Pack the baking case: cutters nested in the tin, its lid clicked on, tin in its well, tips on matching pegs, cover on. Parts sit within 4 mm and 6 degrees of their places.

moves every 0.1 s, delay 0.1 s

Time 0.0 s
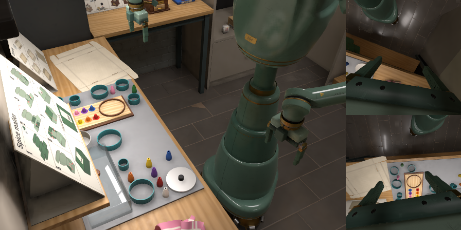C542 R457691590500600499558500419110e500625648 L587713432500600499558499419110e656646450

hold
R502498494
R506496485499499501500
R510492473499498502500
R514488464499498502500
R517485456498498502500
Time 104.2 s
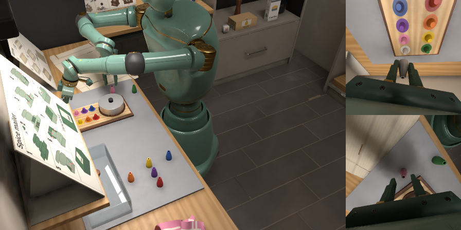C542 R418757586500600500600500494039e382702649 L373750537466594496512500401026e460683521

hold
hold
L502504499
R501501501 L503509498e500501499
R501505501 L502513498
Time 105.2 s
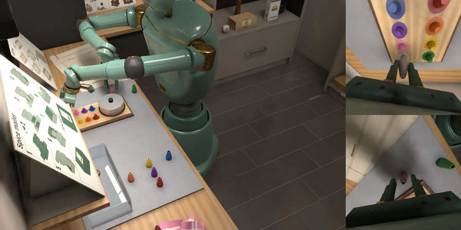C542 R419765586500600500600500494039e383707649 L373761536466594496512500401026e459688521

R501512500 L501509501
R500508500 L500507500
R500504500
hold
hold
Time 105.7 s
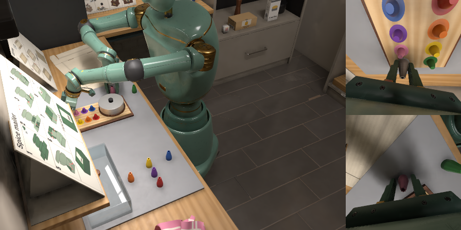C542 R419770586500600500600500494039e383712649 L373765536466594496511500401026e459691521

R501499500500500500483 L501500500500500500510
hold
hold
R500500501
L500498501
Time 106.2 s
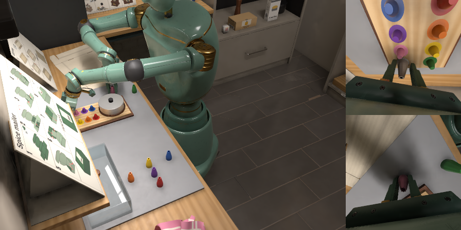C542 R419770586500600500600500494025e383712649 L374765536466594496512500401036e459691521

L500495501
L501491500
R501498500e500502501 L501483500
R501495500e500501500 L500477500
R501491500 L500474500
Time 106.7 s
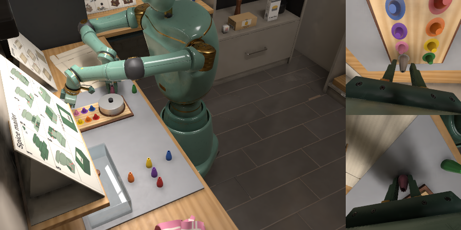C542 R419769586500600500600500494025e383712650 L374758536466594496511500401036e460687520

R499487499 L503475498e504483498
R494486493500503500500 L513481490500501498500
R488486485500506500500 L523489481500503497505
R481485475500507500500 L532494472500504497500
R475483468500507500500 L538495467500503496500
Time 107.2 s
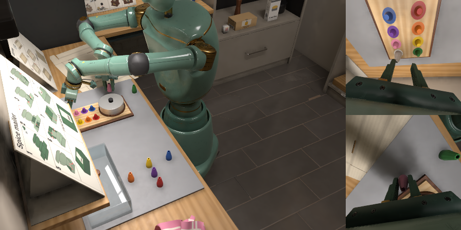C542 R415763582500600500599500488025e383708648 L380750531468595497509500400041e464680515

R471483464500507500500 L541496465501503496500e532489466
R469484462500507500500 L542496465501504496500e534490468
R469486462500507501500 L542498465500504496500
R468487461499507501500 L541499465500503495500
R468488461499507501500 L541498465500503496500
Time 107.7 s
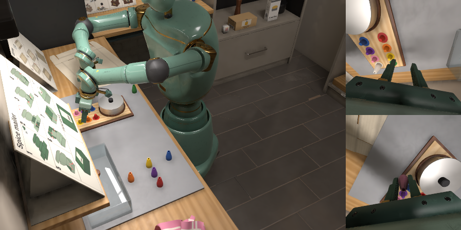C542 R399755561501600501597499475025e385702634 L402748512474596499502500400041e482675497

R469490462499507501500 L542499465500504496500
R472493466499507501500 L542500465500504496500
R476496471499507501500 L541501465500503495500e537501484
R483499480499505501500 L541501465500503495500e535501487
R490501488499504501500 L541501465500504496500e536504488
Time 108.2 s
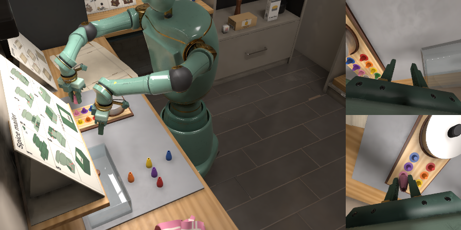C542 R383750542501600500593499462025e394699614 L426748491481598501495500400041e506676484

R496502495 L541502465500504496500
L541502465499503496500
R500500500500500501500 L542503465499503496500
L541503465500503496500
L541504465500504496500
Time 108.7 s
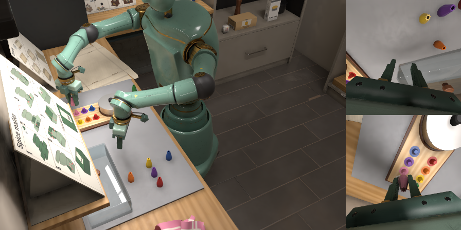C542 R382751541500600500592500460025e395700612 L446749474487599502490500401041e522679480

L541504465499504496500
L541505465499503496500
L541506464499503496500
L541508464499503496500
L539509466499503496500
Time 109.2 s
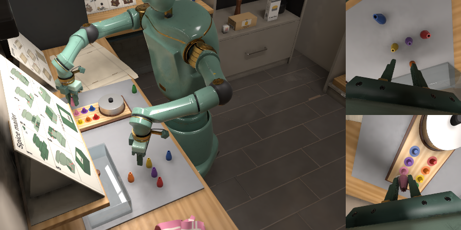C542 R382751541500600500592500460025e395700612 L468752455493600502483500401041e538685479

L535509471499504496500
L529509476498504496500
L520508483
L512506490499501498500
L506503495
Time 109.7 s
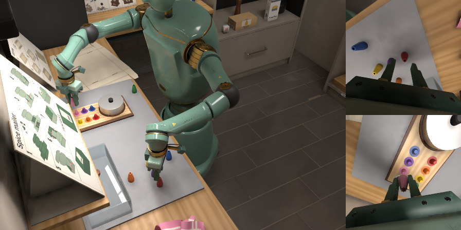C542 R382751541500600500592500460025e395700612 L483757442499600500478500403041e545690479

hold
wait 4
L500499501
hold
hold
R502505501 L499505501
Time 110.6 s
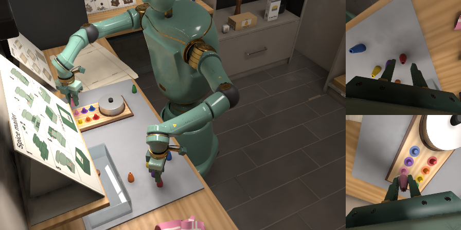C542 R382751541500600500592500460025e395700612 L484757442500600500477500403041e545690479

R502512501 L499511502
R501519501 L500516501
R501521501 L500519501
R501520500 L500519500
R500517500 L501516500
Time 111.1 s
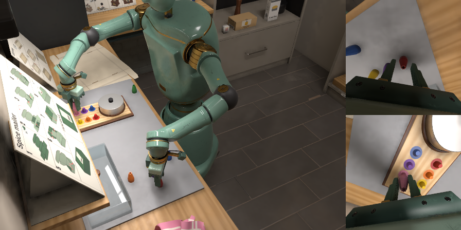C542 R383760541500600500592500460025e395704613 L484765442500600500477500403041e544692479

R501514500 L501511501
R501510501 L500507501
hold
R500501501 L500501500
hold
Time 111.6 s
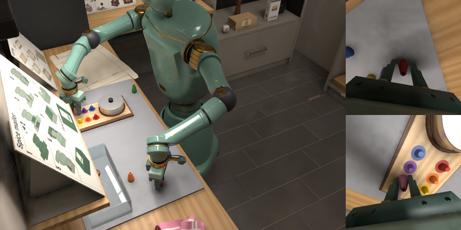C542 R383765541500600500592500460025e395708613 L484770442500600500477500403041e543694479

R500500501500500500510 L501499501500500500481
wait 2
L500499500
R500498500
R500495500 L500497501
R501490500 L500493501
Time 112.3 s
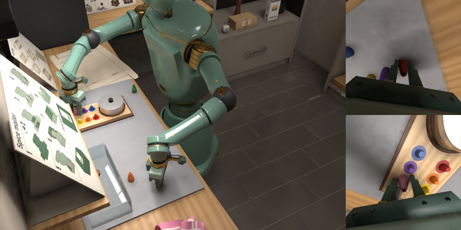C542 R383765541500600500592500460035e395708613 L484770442500600500477500403025e543694479

R501483500 L500485500
R501477501 L501478500
R500473501 L501473500
R501474501500499500500 L499473503e502489501
R506481504499492500500 L490479513
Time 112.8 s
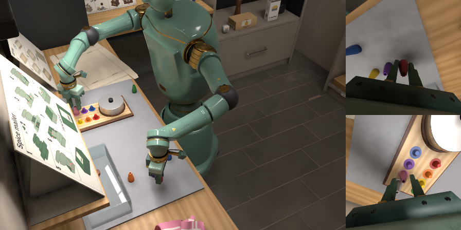C542 R383756541500600500592500460035e394703613 L484761442499600500477500403025e545692479

R513490509498485501505 L481487524500499499500
R518495514497482501500 L473491533500498499500
R521496516496481500500 L469493538500498500500
R523497517496481500500 L468494540501498500500
R524498517497481500500 L468495540501498500500
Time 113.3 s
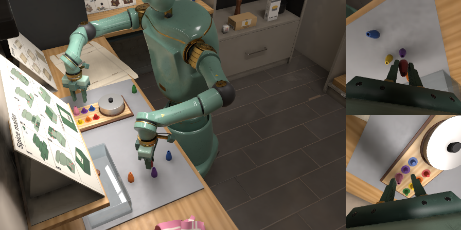C542 R390750546499600495599500485040e390701621 L473754455500600499480499402025e540687479

R523500517497481499500 L468496540500498500500e473488500
R523500517497481499500 L468496540500498501500e472485502
R524500517497481499500e496511516 L467496540501498501500e469488503
R525500517497482499500e496512515 L468496540501498500500
R524502517498482499500 L468497540500498500500
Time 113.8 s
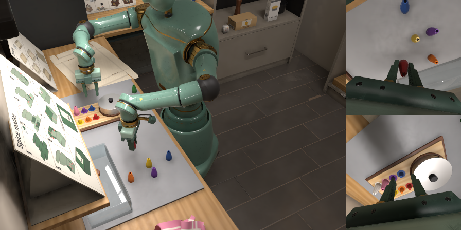C542 R402749555502599488598500521040e386705632 L454752477500600500484500401025e525681479

R524501517497481498500 L467496540500498501500
R525501518497481498500 L468497540
R524501517498481498500 L468498539500498500500
R524502517498481498500 L467499539500498500500
R524502517498482497500 L467499540500498501500e462492519
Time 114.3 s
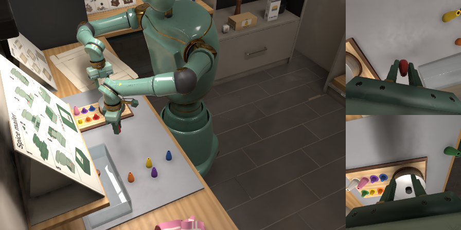C542 R415750565509598485584501554040e385711639 L436750498501600500487500401025e504676484

R524502518497482497500 L468498540500498501500
R525502518497481497500 L468498539500498501500
R525503518498481497500e503513506 L467499540
R524503517499481497500e503513505 L468500539500498501500
R524503518499482497500e503511504 L472501535
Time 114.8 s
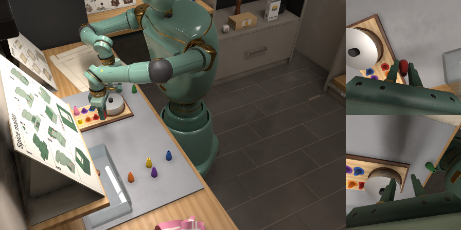C542 R430752575520597485558500582040e385718645 L416750522501600500491500400025e479674500

R524504518498482497500 L477501528500498501500
R525504518499481497500 L484501519
R524505517499481497500 L490501512
R521505515499482496500
R517505513500482496500 L499500501500499500500
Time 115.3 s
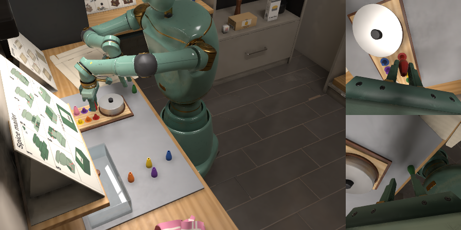C542 R441754584528595491529501596040e387722646 L407751533500600500494500400025e471676507

R512504510500485497500
R508502506500490498500
R504501503500495499500
hold
hold
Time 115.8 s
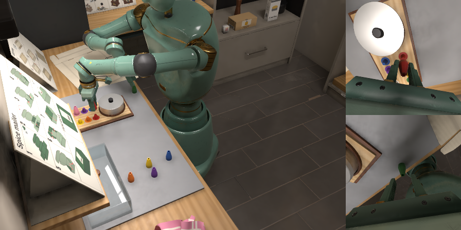C542 R447756588534594498506500600040e388726646 L406751534500600500494500400025e471676508

R500499500500500500500
hold
hold
L501499500
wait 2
R501505500 L500506500
R502512500 L500513501
R501517500e507517504 L500518501
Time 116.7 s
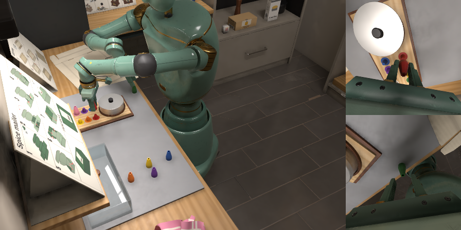C542 R447757588534594498506500600040e388726646 L406752534500600500494500400025e470676508

R500520500e508519505 L501521501
R501519500e507517506 L501521501
R501516501 L500518500
R500512501 L500513500
R500508500 L501509500
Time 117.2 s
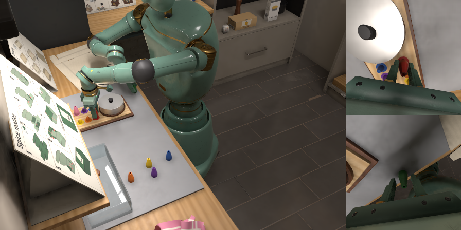C542 R447767588535594498506500600040e392735649 L406763534500600500494500400025e469683507

R501504500 L501504500
hold
hold
R500500500500500500482 L501500501500500500510
hold
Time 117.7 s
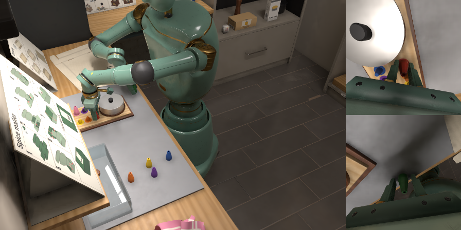C542 R447769588534594498506500600040e393737650 L406765534500600500494500400025e468684507

L500500500
R501499501
hold
R500498500 L501495501
R500495500 L501490500
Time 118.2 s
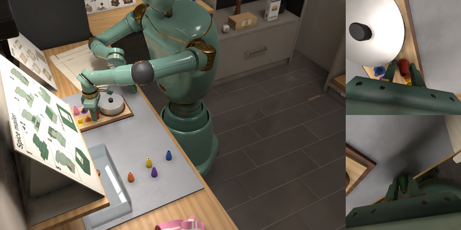C542 R447769588534594498506500600026e393737650 L406766534500600500494500400035e468684507

R501491500 L500483500
R501487500500501500500 L500477500
R499485498500508500500 L500474500
R496485495500515500500 L502475499e506483500
R492483491500519500500 L511482490500501500500e512485492
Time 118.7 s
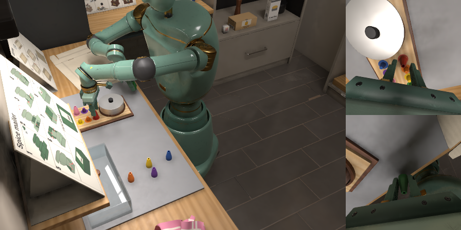C542 R447764588534594496511500599026e390732649 L406756534500600500494500400035e470679507

R488480486500519500500 L520489478500502500505
R485480482500519500500 L528494468500502500500
R483483480500519500500 L533498463500502500500
R481485479500519500500e497490495 L534500462500502499500
R480487478500519500500 L535500462500502499500
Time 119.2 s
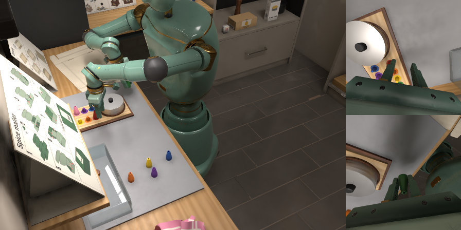C542 R440755580531594485545500589026e387724648 L418751521499600500491500400040e483674497

R479490478500519501500 L535501462500503499500
R479491478499519501500 L535502462
R479493478499520500500 L534502462500502500500
R479493478500520500500 L534502462500502500500e539505485
R478494478500519501500 L535503461500502499500e539505488
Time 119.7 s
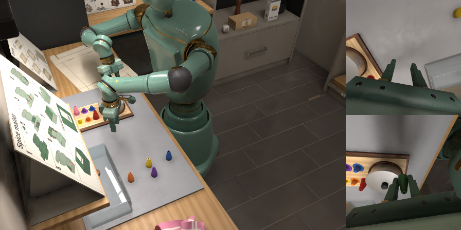C542 R428749568523594474574500567026e386719644 L436751500499600500487500401040e504677484

R477495477500519501500 L535503462500502499500
R478497477499519500500 L534503462500502500500
R478497478499519500500e501498488 L534503462500502500500
R478497478500519501500e502497487 L534504462499502499500
R477497478500519501500 L534504462499502499500
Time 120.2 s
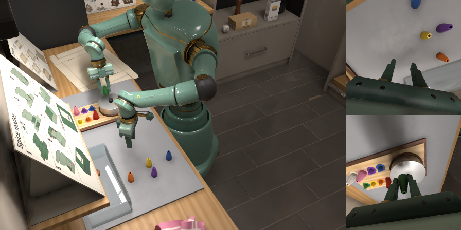C542 R416747555513594468593499536026e386716638 L455753479499600501483501401040e526682479

R477498478499519501500 L534504462500502500500
R478499478499519500500 L533505463500502500500
R478500478500519500500 L529505467499503500500
R477500479500519501500 L524504473
R477500479499520501500 L517502482500501500500
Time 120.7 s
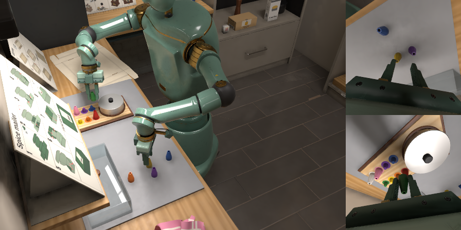C542 R402746541500594466600499497026e388711628 L475756458499600500478500402040e544689479

R477501479499520501500 L511501489500501499500
R477502479500519501500 L505501495
R478503479500519500500
R479504479499519500500
R479504480499519501500
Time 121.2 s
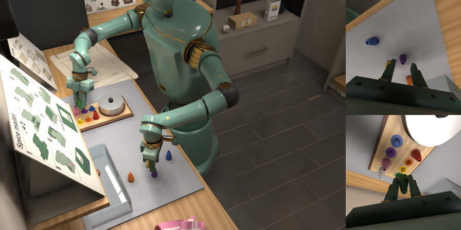C542 R391747531489594469593499464026e392709619 L479757453500600500477501403040e545690479

R481505482500519501500
R484505486500518501500
R489504491499515501500
R494502495499511501500
R497501498
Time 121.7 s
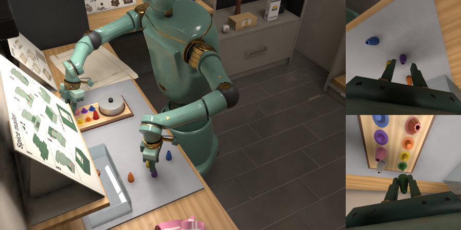C542 R381750521478594474575500434026e399707607 L479757453500600500477500403040e545690479

R500500499500501500500
hold
hold
hold
hold
R501506501 L500505501
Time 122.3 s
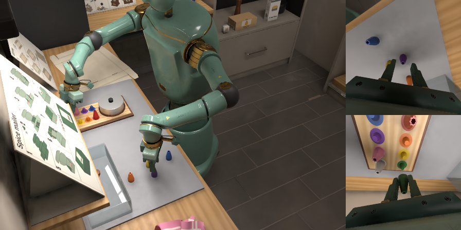C542 R381751521477594475573500432026e399707607 L479757453500600500477500403040e545690479

R502513500 L499511501
R501518500 L499516501
R501521500 L499519501e496502499
R500520501 L500519500
R500518501 L500516500
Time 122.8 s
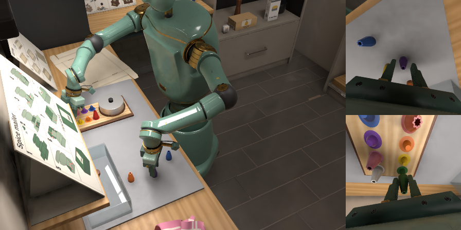C542 R381759521477594475573500432026e400711607 L478765454501600500477501403040e543691479

R500513501 L501512501
R501509500 L501508501e502509500
R501505500 L500504500e501505500
Le500501500
hold
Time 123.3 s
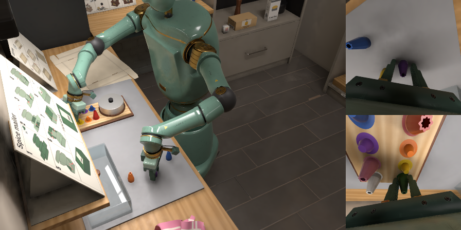C542 R381765521477594475573500432026e401714607 L478770453500600500477500403040e542694479

R500500501500500500510 L501499501500500500482
hold
hold
hold
R500498500 L500499500
R500495500 L500497500
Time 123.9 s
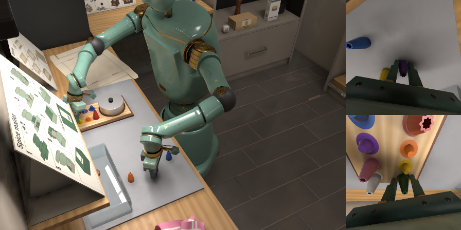C542 R381765521477594475573500432036e401715607 L478770454500600500477500403025e542694479

R501490501 L500493501
R501483501 L500486501
R500476501 L501479501
R500473500 L500476500
R500474502 L498475502
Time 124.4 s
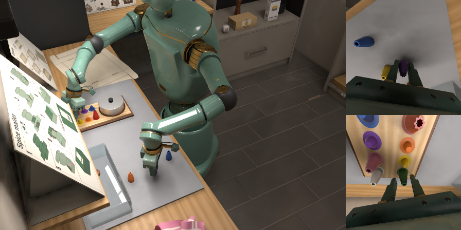C542 R381758521477594475573500432036e400711607 L478765454500600500477500403025e544692479

R499479515502494498500 L490479511500500500500
R497484531504488497500 L481484522
R495487544505486496500 L471487532
R494488551505486496500 L465489538e472487498
R494489554506485496500 L463491540e467486499
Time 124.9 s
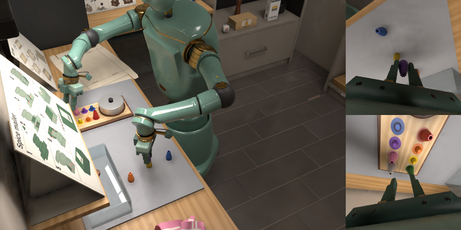C542 R380748532483596476582500443036e392707617 L470755462500600500477500403025e539688479

R494491555506485496500 L464493540e466486501
R493492555507485497500 L464495540
R493492556507485497500 L463494540
R494493556507485497500 L463495540
R493494556507485498500 L463496540
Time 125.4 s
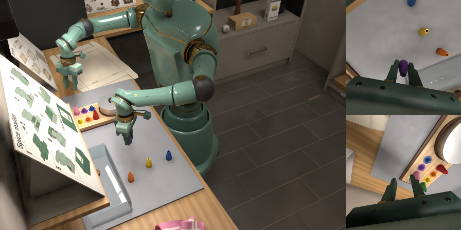C542 R376743562494598483595500467036e384706642 L450751483500600500477500403025e520681479

R493495556507485498500 L463497540
R493496555507485498500 L464497540
R494498550507485499500 L463497540
R495500542507486499500 L463498540
R497502529506489499500 L463499539e458497525
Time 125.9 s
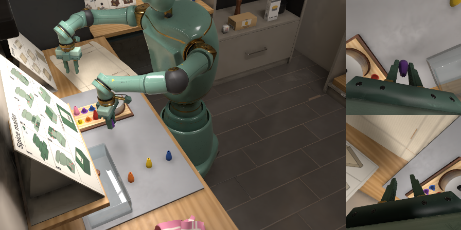C542 R372740590499600493600501495036e383703664 L429749505500600500477500403025e497678487

R498502518505492500500 L463499539e458497529
R499501509503495500500 L463499539
L463500539
L463501539
L464501539499500501500
